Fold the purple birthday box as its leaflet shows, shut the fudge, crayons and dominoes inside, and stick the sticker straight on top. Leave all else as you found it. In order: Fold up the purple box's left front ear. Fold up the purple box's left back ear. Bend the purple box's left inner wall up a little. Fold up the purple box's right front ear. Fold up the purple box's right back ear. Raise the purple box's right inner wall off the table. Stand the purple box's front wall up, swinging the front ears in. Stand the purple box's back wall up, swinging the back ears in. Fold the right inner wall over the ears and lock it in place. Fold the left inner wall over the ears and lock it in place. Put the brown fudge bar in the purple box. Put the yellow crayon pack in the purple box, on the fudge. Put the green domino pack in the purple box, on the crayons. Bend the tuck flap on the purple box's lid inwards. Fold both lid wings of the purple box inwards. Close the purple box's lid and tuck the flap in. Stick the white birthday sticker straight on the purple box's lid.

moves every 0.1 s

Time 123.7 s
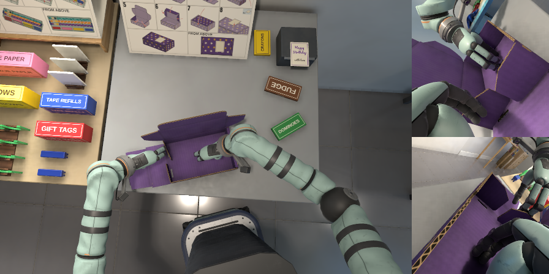C579 R504737279500600500401500489030t513517604i518560605m504560605e585686243 L462730280508595530410520461039t513487604i518435605m504435605e430690188

Ri499503501 L527499509
L525498510m500498501
L520499509
L514499508m499498501
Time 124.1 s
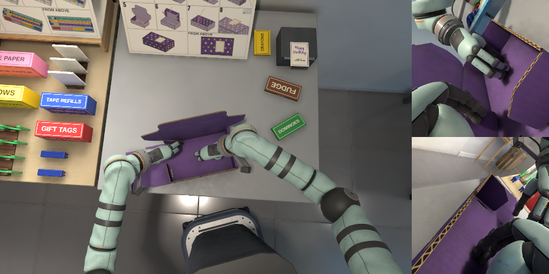C579 R504737279500600500401499489030t512517604i518560605m504560605e585686242 L472730284508595530410520461040t513487604i518434606m504434606e435691192

L507498505
Ri500504500 L502497500
Rt501503500 L499488494m500499500
L497478489
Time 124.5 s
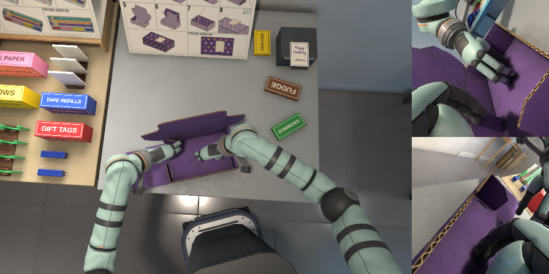C579 R504737279500600500401500489031t513517604i518561605m504560605e585686242 L473726283508595530410520461040t513487604i518434606m503434606e435691192

Rm499501500 L493471486
Ri500502501 L486468483e481495487
L474476481m500501499e479495483
Rt500504500i500499500m500499500 L463487480e477493480
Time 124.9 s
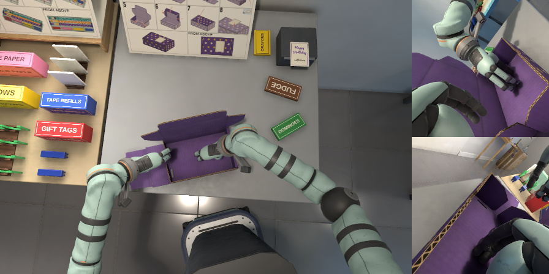C579 R504737279499600500401499489031t513518604i518562605m503561605e586686243 L464715275508595531410520461040t513487604i518434606m503434605e427689186

Rt500507499i500496499m501497499 L460495482498502497500e480491482
Rt500509498i500495499 L463500485497505493500
L470506490496508490500
Rt500508499 L478510496496509488500
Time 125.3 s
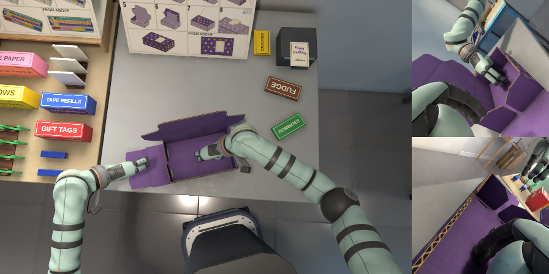C579 R504738279500600500401500489027t513519604i518559605m504558604e585686243 L450717269522594525410529468040t513487604i518434606m503434605e420685181

Rt501507499i500498500 L481511498495510487500
L482511498495510486500
Rt500505500m500500501 L482512498495510486500
Rt500504500i500499500m500501501 L484511497496509488500
